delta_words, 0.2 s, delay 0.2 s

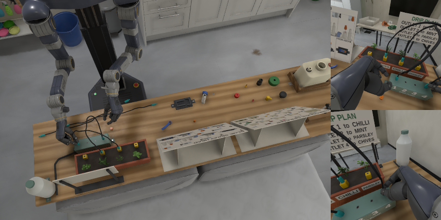R -469 1294 404, 60 73 -33, -43 -5 -90, 0, tips 15 40 125, 16 55 126, 6 44 69, -10 41 62, -22 40 56. L -301 1243 506, -51 71 -49, -70 0 72, 7, tips 15 -31 124, 16 -62 125, 7 -44 74, -10 -40 66, -21 -39 59. Base. Camera 2206, 1 91 42, 100 -1 0

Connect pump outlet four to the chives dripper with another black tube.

R down 3 tipaway 0 open 4t500492499i499507499m500500504r500500502l501499503 L near 1 open 1t500500500m500500499r500500500l500500500 B500500500
